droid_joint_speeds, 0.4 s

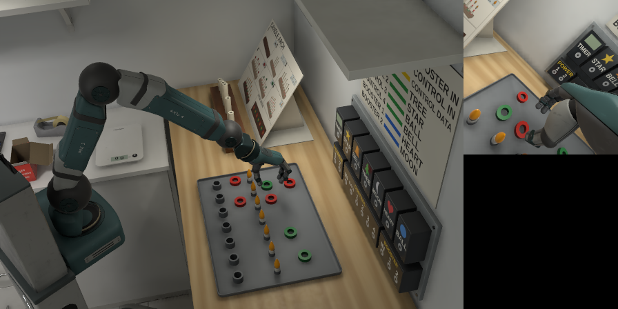R joints 31 20 112 10 0, 540 -273 84, 0 0 -100, 85 -52 0, 46, tips 15 16 125, 24 77 125, 7 78 125. Torso joints 568. Base. Camera -260 -1078 1131, 49 59 -64, 73 -68 -7

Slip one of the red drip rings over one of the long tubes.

[0.02, 0.02, 0.00, -0.03, -0.01, 0.52, 0.000, 0.000, 0.000, 0.000, 0.000, 0.000, 0.000, 0.000, 0.000, 0.000, 0.000, 0.000, 0.000]
